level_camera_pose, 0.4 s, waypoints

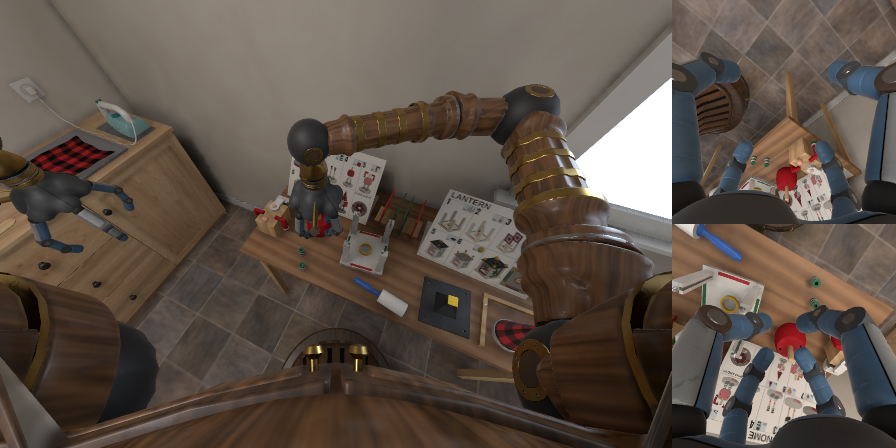R -45 549 351, 1 100 0, -73 1 68, 44, tips 0 -32 179, 32 1 179, 0 32 179, -31 0 179. L -646 526 334, 0 100 0, -89 0 45, 130, tips 0 75 179, 74 0 179, 0 -74 179, -75 0 179. Base. Head 0 57. Camera 868, 0 84 54, 100 0 0
R489637338501600500427501568044t500500500i500500500m500500500r500500500 L339632334500600500411500545130t500500500i500500500m500500500r500500500 B500500500 E500500

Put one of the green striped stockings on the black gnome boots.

R468654337500600500424500565044t500499500 Lt500500499r499500500
